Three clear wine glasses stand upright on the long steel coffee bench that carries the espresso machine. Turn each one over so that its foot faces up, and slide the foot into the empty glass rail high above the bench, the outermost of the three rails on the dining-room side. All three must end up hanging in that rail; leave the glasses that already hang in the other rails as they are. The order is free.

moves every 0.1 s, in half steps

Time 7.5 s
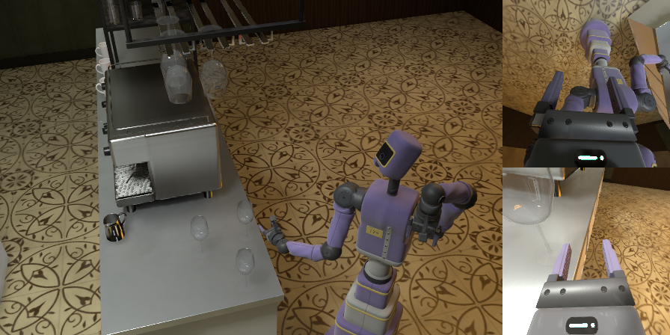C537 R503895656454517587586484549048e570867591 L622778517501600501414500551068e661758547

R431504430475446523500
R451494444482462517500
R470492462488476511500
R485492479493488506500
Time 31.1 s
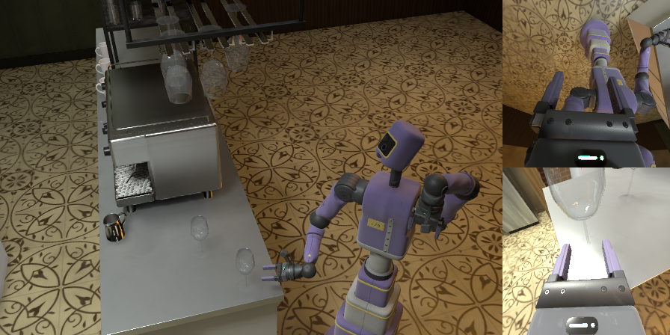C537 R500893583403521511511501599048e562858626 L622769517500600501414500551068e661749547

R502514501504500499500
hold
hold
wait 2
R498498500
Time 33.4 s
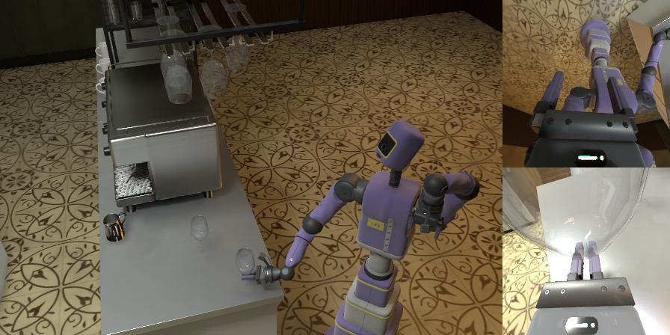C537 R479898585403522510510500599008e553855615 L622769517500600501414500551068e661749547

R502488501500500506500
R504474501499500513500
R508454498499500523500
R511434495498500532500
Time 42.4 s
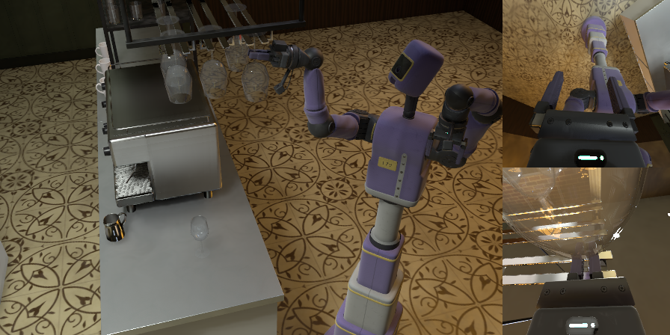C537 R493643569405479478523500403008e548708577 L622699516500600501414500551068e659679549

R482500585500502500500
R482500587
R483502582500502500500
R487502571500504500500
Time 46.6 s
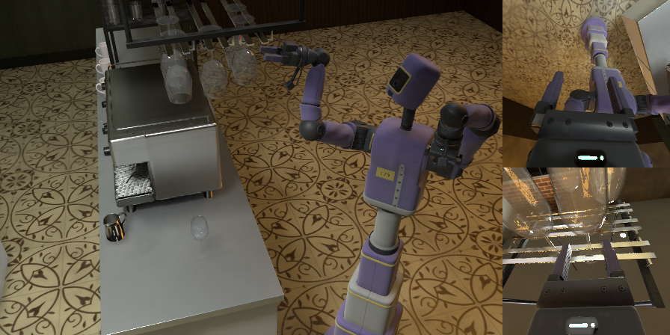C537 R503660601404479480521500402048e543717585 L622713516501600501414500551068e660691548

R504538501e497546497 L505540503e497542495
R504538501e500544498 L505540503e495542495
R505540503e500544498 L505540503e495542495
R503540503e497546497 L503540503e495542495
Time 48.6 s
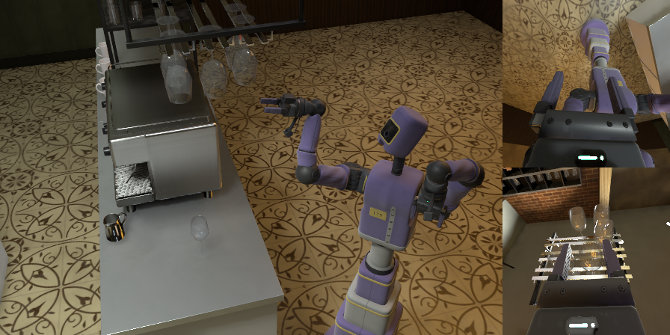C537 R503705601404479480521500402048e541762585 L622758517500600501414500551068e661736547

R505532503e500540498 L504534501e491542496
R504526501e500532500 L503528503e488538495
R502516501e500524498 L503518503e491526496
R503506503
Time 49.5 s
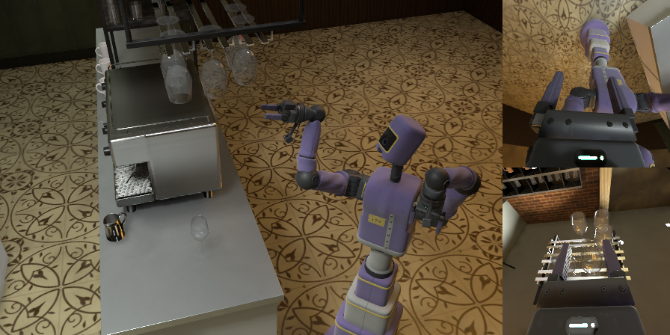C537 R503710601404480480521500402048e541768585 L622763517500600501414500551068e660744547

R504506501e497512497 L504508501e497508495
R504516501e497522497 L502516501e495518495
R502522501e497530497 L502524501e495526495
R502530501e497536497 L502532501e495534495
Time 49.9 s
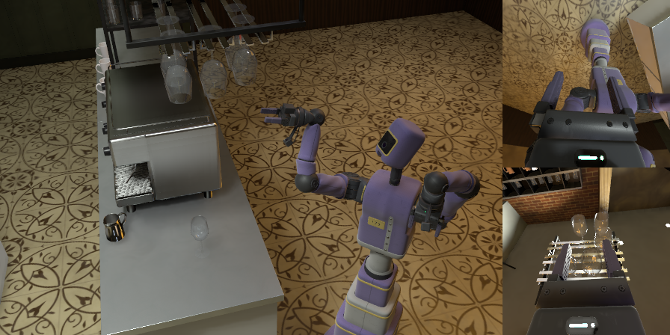C537 R503715601404479480521500402048e541772585 L622768516501600501414500551068e660747547

R504538501e497544495 L502540501e497540495
R504546499e496550493 L504548501e500544494
R502552500e494554491 L504554501e504546493
R502550501e494552493 L502552500502500500500e500546490
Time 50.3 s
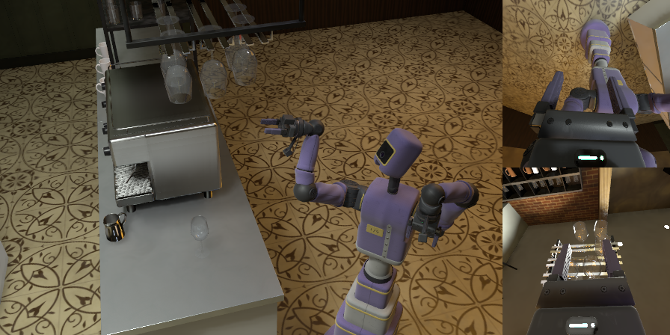C537 R503726600404479480520500402048e540782584 L622779516501600501414500551068e662757546

R502542501e495546495 L500546498e493544489
R502536501e497540497 L500542498e489542490
R504540501e497544495 L501546496502500500500e491544490
R505540503e497544495 L501546496e489544488
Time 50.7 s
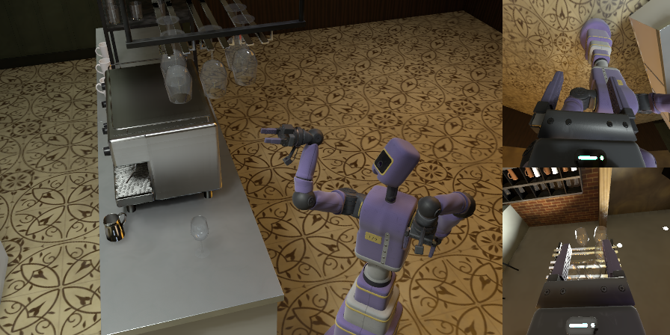C537 R503735600404479480521500402048e539791584 L622789515501600503414500551068e661766545

R502538501e497544495 L499546494501500498500e488546486
R502540501e497544495 L499548494501500498500e488544486
R504540501e497544495 L499546494502500500500e491544488
R504540501e497544495 L499546494502500500500e491544488
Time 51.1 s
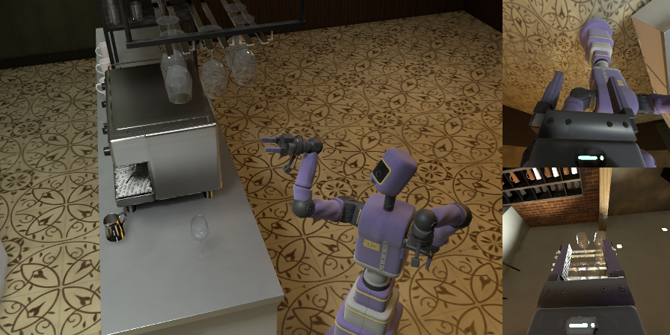C537 R503744600404479480521500402048e539800584 L620800513502600504414500551068e660776543

R502538501e497542495 L499546496504500499500e488544486
R502536501e497540497 L499544496e488544486
R502538501e497542495 L499546494502500500500e488544486
R502540501e496542493 L498548492501500498500e488544486
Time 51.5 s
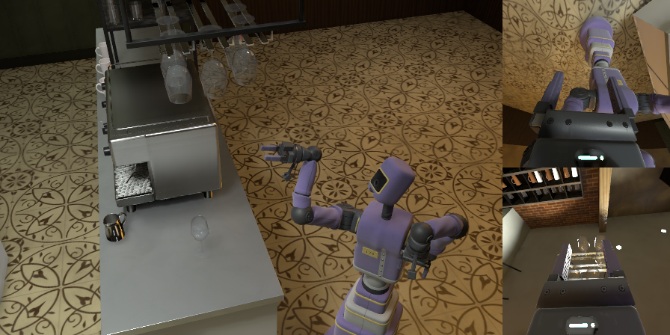C537 R502753600404480480521500402048e538809583 L619810512503600506414500551068e659785541

R504536501e497540495 L499546494501500498500e488544486
R505538503e497542495 L499548494504500499500e488544486
R503540503e497542495 L499548494e488546486
R502540501e497544495 L498548492502500500500e486548485
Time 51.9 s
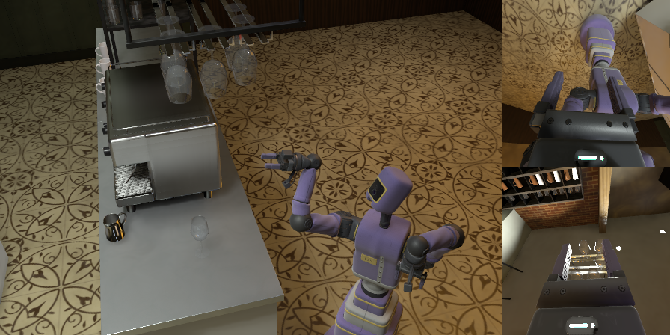C537 R502762600404480480521500402048e537817582 L618821510504600508414500551068e657795539

R504542501e495546495 L498552490503500497500e487550483
R504538501e495542495 L498550492e487546483
R503536503e497540495 L498546492502500500500e488544484
R503536505e497538495 L499544494504500499500e486544485
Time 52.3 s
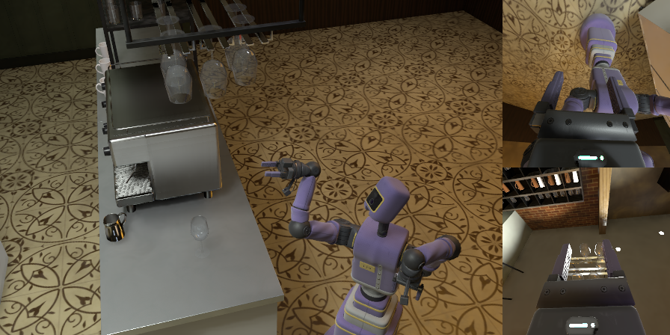C537 R503771601404480480521500402048e537825582 L617832508506599510414500551068e656805536

R505530503e499536496 L499540494e484544485
R505522503e500528498 L499530496e483538490
R505512503e500520498 L500518498500500500500e488524493
R505504505
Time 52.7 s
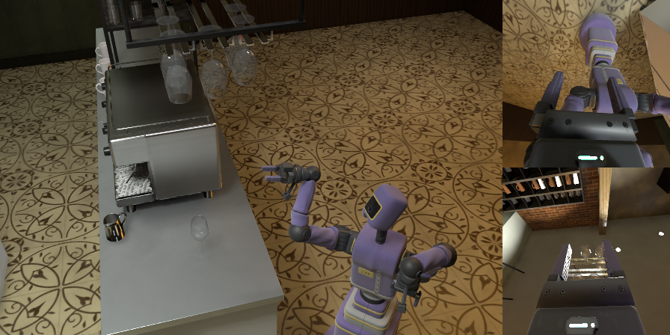C537 R503776601404480480521500402048e537831583 L616837507507599511414500551068e654812534

hold
R502500501
hold
L502502501
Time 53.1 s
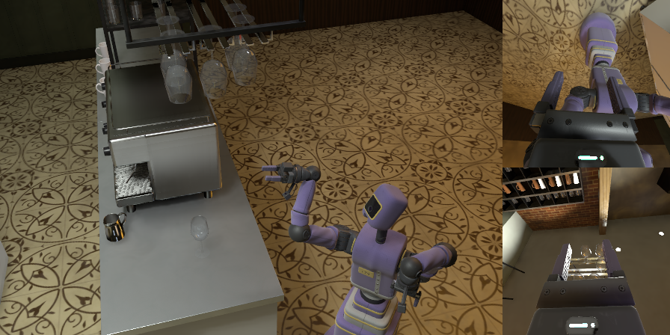C537 R503776601404479480521500402048e537831583 L616837507507599512414500551068e654812534

R502502501498500500500
R497512505489500499500
R490528509478500493500
R477554514459498485500
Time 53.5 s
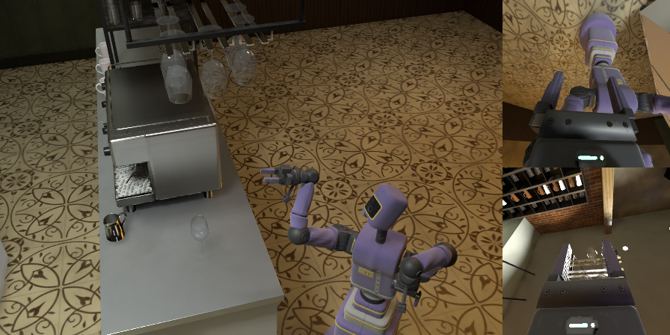C537 R501780602404480482521487403048e536833581 L617837507507599512414500551068e654812534

R466578521444496481500
R457598525429496479500
R451612529418498475500
R449616529414500476500
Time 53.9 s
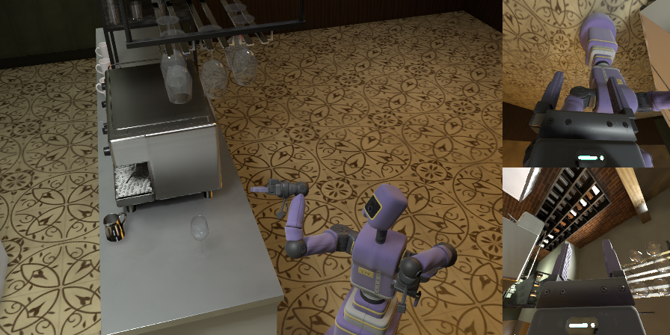C537 R490803608401488488517434427048e533845575 L616837507507599512414500551068e654812534

R449616529412502478500
R450616531410504479500
R450616531411508481500
R449614529411510483500
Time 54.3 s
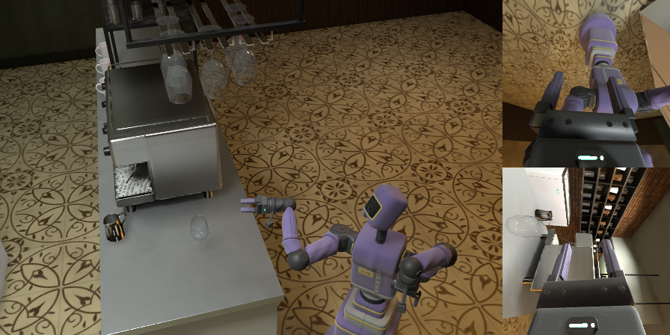C537 R478830614400498497503401486048e535854568 L616837507507599512414500551068e654812534

R451614529410510485500
R451614529410512487500
R449614529409514490500e499488502
R449614529409516492500e491482515
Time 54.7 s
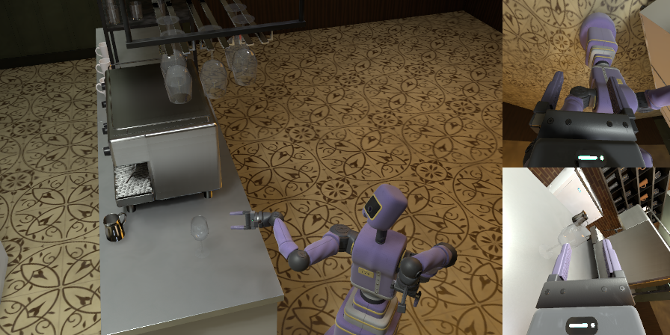C537 R467856621400508505496415553048e536854567 L616837507507599512414500551068e654813534

R451612527410518494500
R451612527410522495500
R451610529411524497500
R455600526418522500500
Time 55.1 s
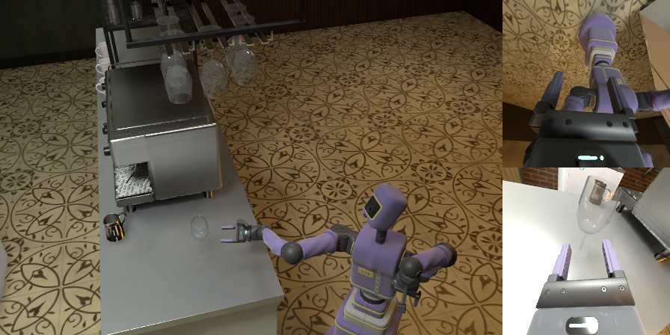C537 R455882627402517513507467594048e530852575 L616837507507599512414500551068e654813534

R462584522431520503500
R473558515451516502500
R484532510469510501500
R493512506484504502500
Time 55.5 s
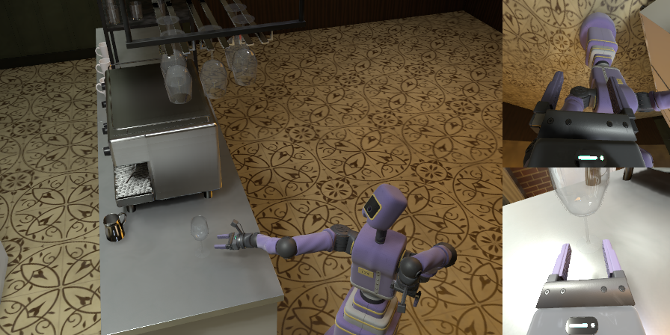C537 R450894629404521517517499599048e526854584 L616837507507599512414500551068e654813534

hold
hold
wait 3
R502496500
R500496500
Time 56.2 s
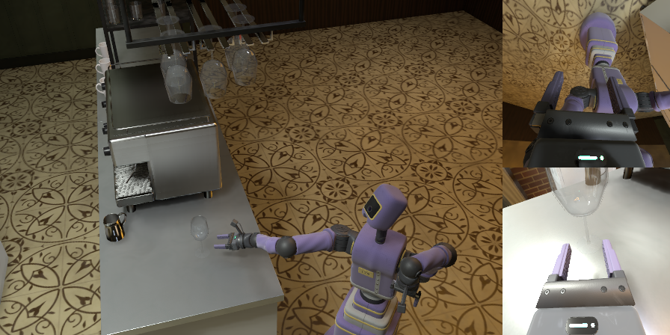C537 R450894629404521517517500599048e525854585 L616837507507599512414500551068e654813534

hold
hold
hold
R494500501500500500497
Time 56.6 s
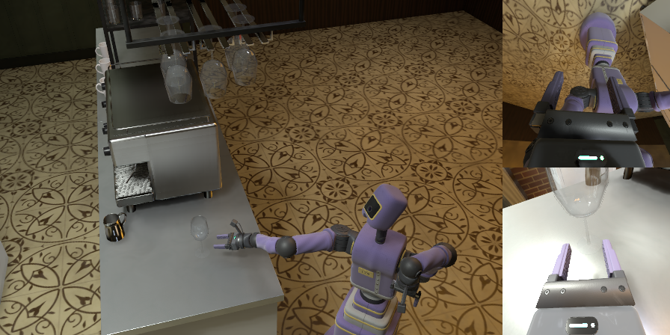C537 R449894629404521517517500599048e525854585 L616837507507599512414500551068e654813534

R482502502500500500492
R465506507
R451508510500500500488
R445510512
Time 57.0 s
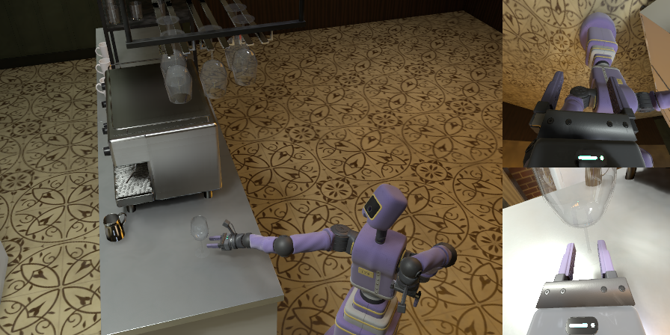C537 R440896631404521517517500599034e523858590 L616837507507599512414500551068e654813534

R445510512500502500494
R455508509
R468504506
R483500504
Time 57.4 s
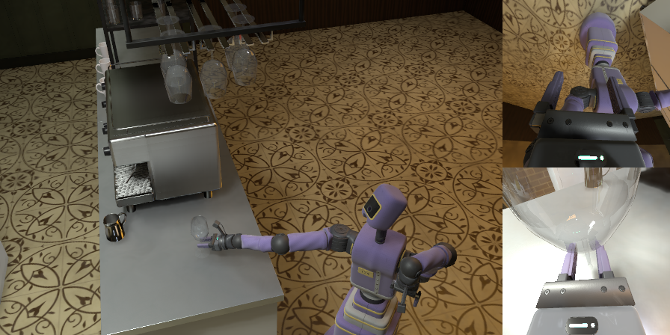C537 R430898633404521518518500598028e521865599 L616837507507599512414500551068e654813534

R493498504500500500472
hold
hold
hold
R504496499500500502500
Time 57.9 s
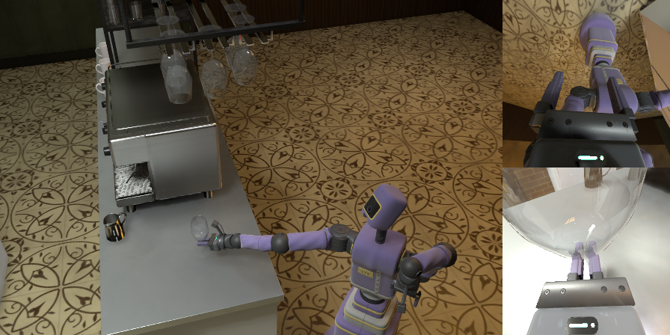C537 R429898633404521518518500598008e521866601 L616837507507599512414500551068e654813534

R506488499501500506500
R508476500501498512500
R510456498505498521500
R514436490512498530500
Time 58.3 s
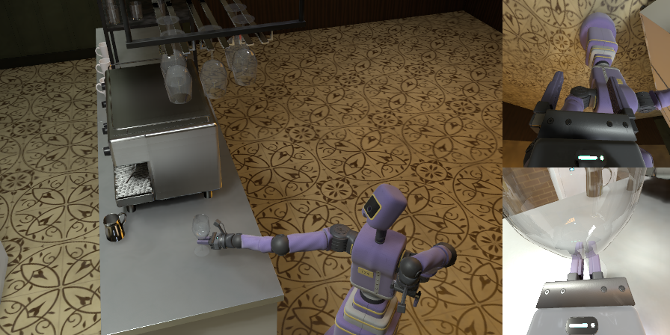C537 R430893633402512517517500599008e521866598 L616837507507599512414500551068e654813534

R525420477520496530500
R534412463530492528500e513484443
R542406444542490520500e522476431
R549406432550488512500
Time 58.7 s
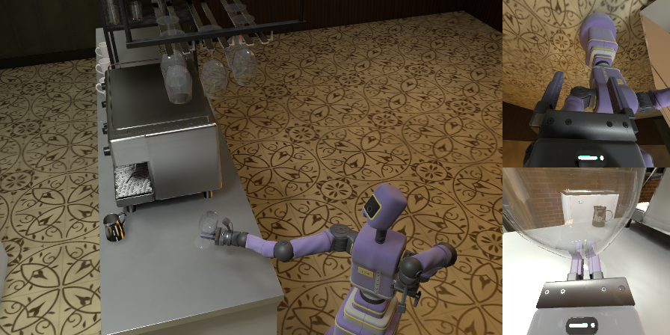C537 R436875624401490511513480597008e524862585 L616837507507599512414500551068e654813534

R554406427558490508500
R555406424562492507500
R556404426565492506500
R554404429569494505500
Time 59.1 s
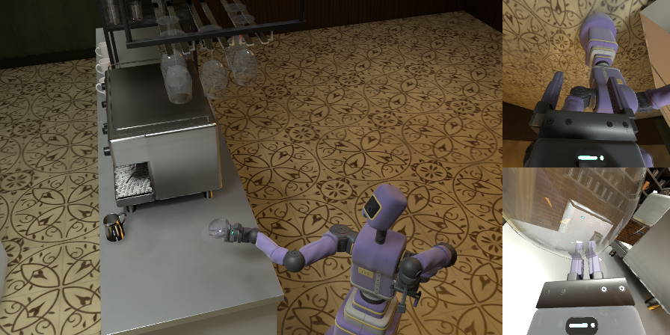C537 R448855608401483498509439579008e533859569 L616837507507599512414500551068e654813534

R554404429572496507500
R556404428574496508500e541494459
R556404428573496511500e539492466
R557404430571496513500e533494473
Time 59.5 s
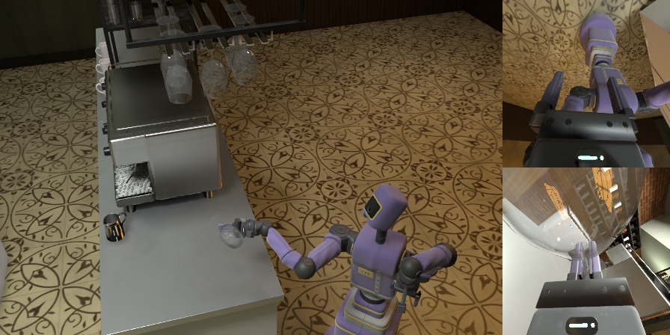C537 R460834592403482485512407535008e542857560 L616837507507599512414500551068e654812534

R557404430572498515500e531496476
R557404430571498520500e523494484
R556404428571496521500e518488489
R557404430569498522500
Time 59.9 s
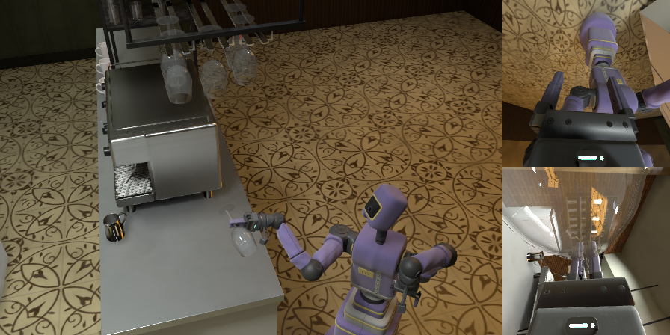C537 R472814576406481472525405483008e548855556 L616837507507599512414500551068e654812534

R557404430568498524500
R557404430568498526500
R557406430569498528500
R559406430567498531500
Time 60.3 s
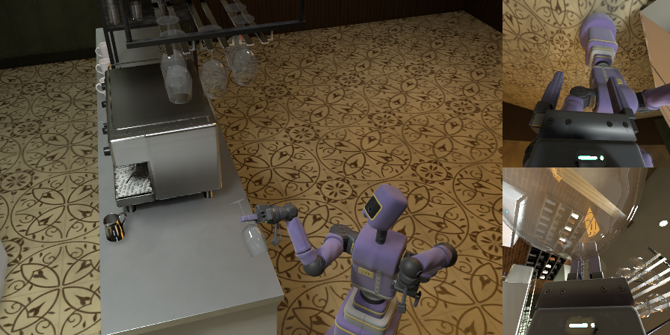C537 R484793560410481461541432439007e549848557 L617838507507599512414500551068e654812534

R559404432566498535500
R557406432563498536500
R551416440556498534500
R543428450548498529500
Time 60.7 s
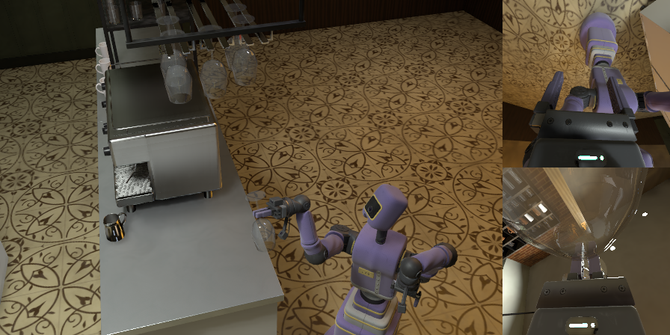C537 R496774545416480450553478418007e551836562 L617838507507599512414500551068e654812534

R531448466534498522500
R520468481520498516500
R510484491
R504494499502500501500
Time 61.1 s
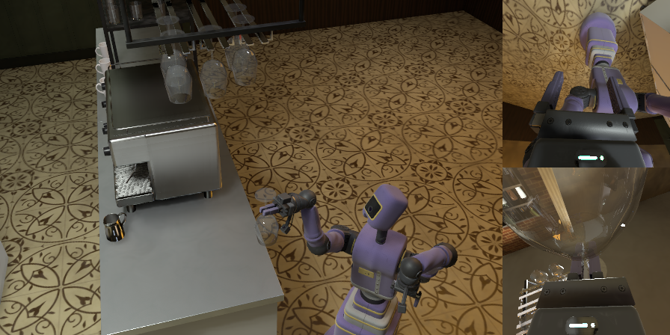C537 R501766539419479446556499417007e553829565 L617838507507599512414500551068e654812534

hold
hold
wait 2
R501500504
R501500506
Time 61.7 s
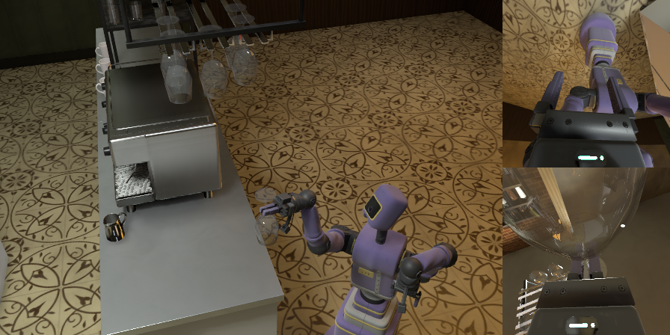C537 R500766539419479446555500417007e553829565 L617837507507599512414500551068e654812534

hold
R503500503
hold
hold
R502496501 L503498503
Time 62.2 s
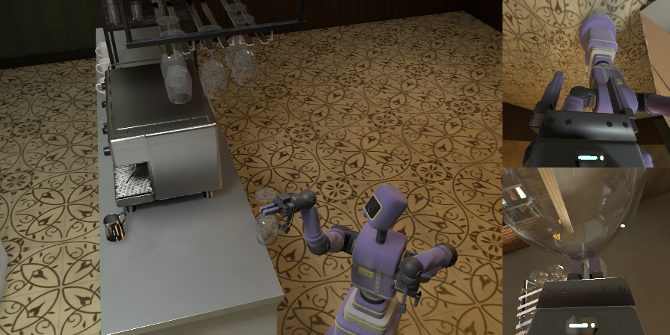C537 R500766540419480446555500417007e553830565 L617837507507599512414500551068e654812534

R503488503e500494500 L503490503e491494496
R503478505e499484502 L503480503e491484496
R503470505e499476502 L503472503e491474498
R503462505e499468504 L503464503e489466499
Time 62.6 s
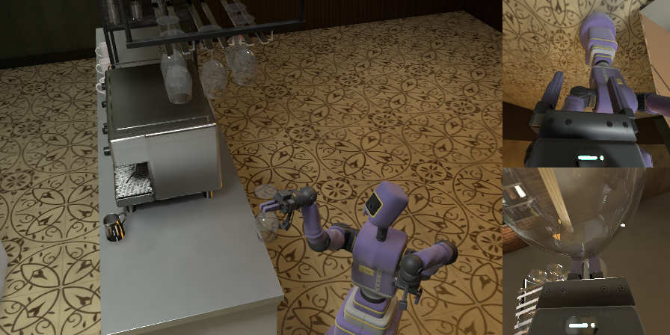C537 R501762540419479446555500417007e553825566 L617833507507599512414500551068e654809535

R503454503499500502500e500460508 L503456503e486460501
R503448503e501452514 L501448504e479460505
R503448503500500500500e502448516 L501448504e474458511
R503454503e501454512 L502456501e481460507
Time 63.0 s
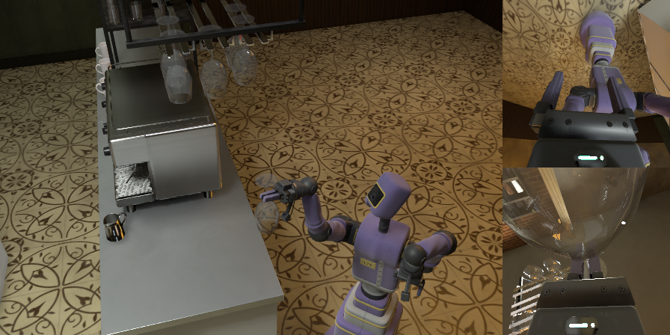C537 R501751540419479446555500417007e554815569 L617822507507599512414500551068e651799538

R502460501e501460506 L502460501e487464499
R502460501e501460506 L502460501e491464496
R502458501e501458506 L502458501e491462498
R503456503e502458508 L503456503e491462498
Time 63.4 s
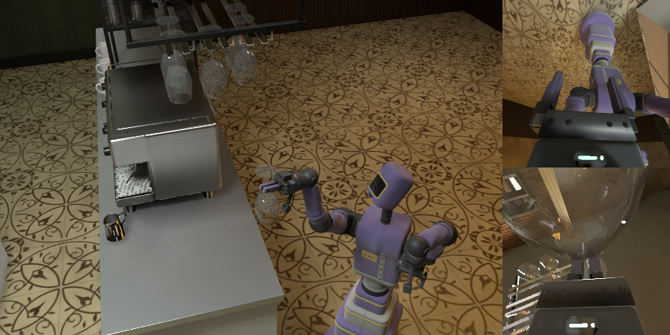C537 R501742540419479446555500417007e554805571 L617813507507599512414500551068e650789538

R503456503e500456508 L503454505498500500500e494460500
R502456501e502456508 L504452507e496460501
R502456501e501456506 L506450509498500500500e497458503
R502456501e501456506 L507450511498500500500e499458504
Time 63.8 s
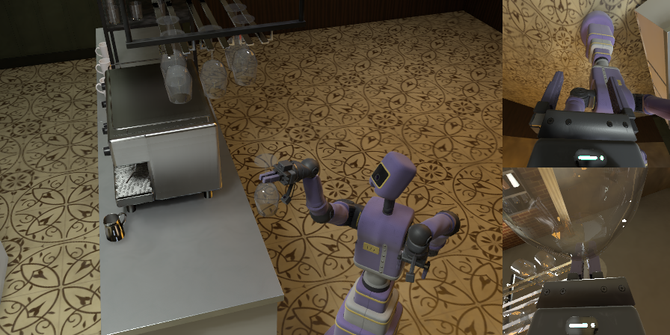C537 R501732540419479446555500417007e554795572 L617802508506599510414500551068e651779540

R503454503e502454510 L507446511499500502500e499456504
R503454503e502454508 L506448509499500502500e499458504
R502456501e502454508 L506448509498500500500e499458502
R502456501e502454508 L506448509498500500500e497458505
